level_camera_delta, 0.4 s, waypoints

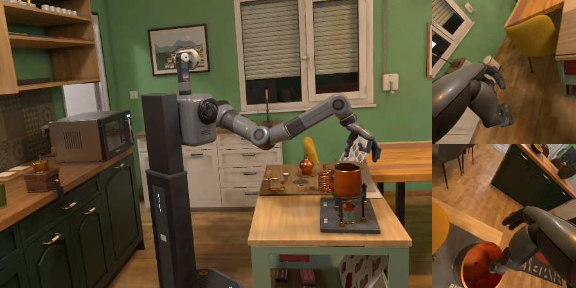R 524 393 1512, -14 99 5, 93 15 -33, 86, tips 17 -2 123, 28 100 125, 6 101 125, -13 40 67. L -42 407 2619, 0 100 0, -81 0 -59, 17, tips 17 -23 108, 26 -69 109, 6 -44 75, -13 -40 67. Base. Camera 1464, -2 20 98, 100 8 0

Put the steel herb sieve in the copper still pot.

R502494590499494497462t500522501i498481500m500480500r500500500 L500500500500500500500t500501500i500500500m500500500r500500499 B500500500
